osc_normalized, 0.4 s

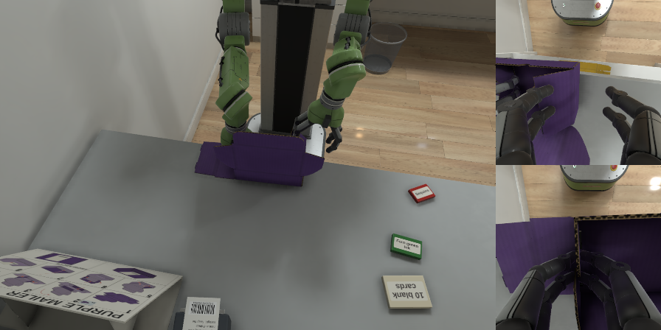R 543 -93 817, 1 -1 -100, -4 100 -1, 0, tips 19 -6 146, 18 8 145, -18 4 145, -18 -9 146. L 504 125 909, 9 -16 -98, -5 98 -17, 78, tips 18 49 147, 18 -45 146, -18 -45 147, -18 49 147. Base. Camera 1117 85 1643, -55 -14 -82, -20 98 -3

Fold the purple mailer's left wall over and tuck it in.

[0.002, -0.003, -0.002, 0.000, 0.000, 0.000, 1.00, 0.000, 0.000, 0.000, 0.000, 0.000, 0.000, 0.000, 0.000, 0.000, 0.000, 0.000, 0.000, 0.005, -0.106, -0.090, -0.090, -0.001, -0.004, -0.01, 0.000, -0.033, 0.000, 0.000, 0.056, -0.001, 0.000, 0.034, -0.002, 0.000, -0.030, -0.001, 0.000, 0.000, 0.000]
